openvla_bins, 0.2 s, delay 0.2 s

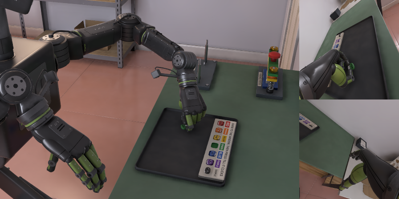R -154 154 861, 0 86 51, 94 17 -28, 96, tips 15 -12 123, 21 106 124, 4 106 125, -13 107 122, -28 104 102. L 125 94 1365, 1 87 49, -21 -48 85, 6, tips 17 -32 107, 18 -60 108, 6 -45 63, -10 -43 56, -22 -42 51. Base. Camera 789, 0 -86 -52

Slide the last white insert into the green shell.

128 128 128 128 128 128 255 128 128 128 128 128 128 128 128 128 128 128 128 128 128 128 128 128 128 128 128 128 7 128 130 130 127 125 130 128 128 128 128 128 128 128 128 128 128 128 128
